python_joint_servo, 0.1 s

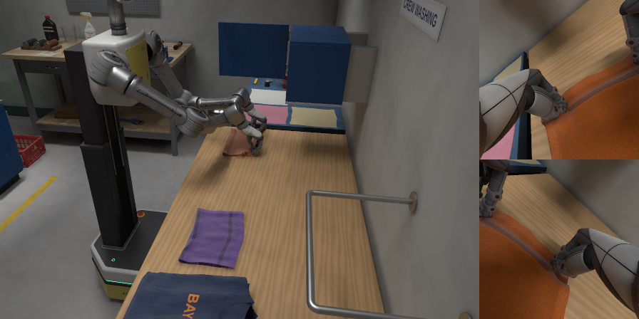R joints 59 6 -87 73 24 -69 91, 623 140 819, -5 0 -100, 100 7 -5, 0, tips 19 52 133, 27 56 136, 6 48 133, -11 52 131. L joints 13 21 -12 96 12 -71 21, 623 329 820, -5 -1 -100, -100 -5 5, 0, tips 18 -45 134, 26 -51 135, 9 -55 136, -11 -52 132. Torso joints 825. Base. Camera 802 -1524 1749, -13 85 -51, 99 15 1
right.servo_j([1.025, 0.108, -1.522, 1.270, 0.418, -1.199, 1.592])
right.gripper.move(0.000)
right.move_thumb(0.019, 0.052, 0.133)
right.move_index(0.027, 0.056, 0.136)
right.move_middle(0.006, 0.048, 0.133)
right.move_ring(-0.011, 0.052, 0.131)
left.servo_j([0.222, 0.365, -0.206, 1.682, 0.207, -1.244, 0.365])
left.gripper.move(0.000)
left.move_thumb(0.018, -0.045, 0.134)
left.move_index(0.026, -0.051, 0.135)
left.move_middle(0.009, -0.055, 0.136)
left.move_ring(-0.011, -0.052, 0.132)
torso.move(0.825)
base.move(0.000, 0.000, 0.000)

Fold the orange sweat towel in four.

right.servo_j([1.024, 0.115, -1.524, 1.290, 0.396, -1.214, 1.606])
right.gripper.move(0.025)
right.move_thumb(0.013, 0.024, 0.135)
right.move_index(0.027, 0.081, 0.137)
right.move_middle(0.007, 0.083, 0.137)
right.move_ring(-0.011, 0.084, 0.134)
left.servo_j([0.206, 0.365, -0.203, 1.704, 0.196, -1.228, 0.366])
left.gripper.move(0.027)
left.move_thumb(0.013, -0.023, 0.134)
left.move_index(0.027, -0.081, 0.137)
left.move_middle(0.008, -0.083, 0.137)
left.move_ring(-0.012, -0.084, 0.133)
